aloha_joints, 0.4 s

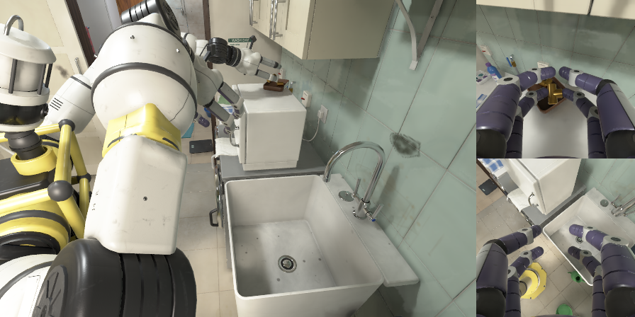R joints 139 44 -88 105 111 -85 130, 621 -198 740, 52 27 -81, 45 -89 0, 61, tips 29 -43 235, 29 44 235, -29 44 234, -29 -44 235. L joints 132 14 -124 65 -102 44 -26, 1109 179 740, 93 0 -37, 0 -100 0, 6, tips 29 19 231, 29 -12 229, -29 -30 235, -29 28 234. Torso joints 448. Camera 335 -835 1059, 40 72 -57, 87 -49 0
[2.306, 0.251, -2.159, 1.134, -1.787, 0.769, -0.449, 0.03, 0.029, 0.019, 0.231, 0.029, -0.012, 0.229, -0.029, -0.030, 0.235, -0.029, 0.028, 0.234, 2.429, 0.768, -1.540, 1.835, 1.944, -1.488, 2.275, 0.30, 0.029, -0.043, 0.235, 0.029, 0.044, 0.235, -0.029, 0.044, 0.234, -0.029, -0.044, 0.235, 0.448]

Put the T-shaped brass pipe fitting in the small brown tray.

[2.284, 0.277, -2.160, 1.160, -1.886, 0.723, -0.394, 0.03, 0.029, 0.019, 0.231, 0.029, -0.012, 0.229, -0.029, -0.013, 0.229, -0.029, 0.012, 0.229, 2.430, 0.766, -1.540, 1.831, 1.946, -1.491, 2.274, 0.31, 0.029, -0.043, 0.235, 0.029, 0.044, 0.235, -0.029, 0.044, 0.234, -0.029, -0.044, 0.235, 0.447]
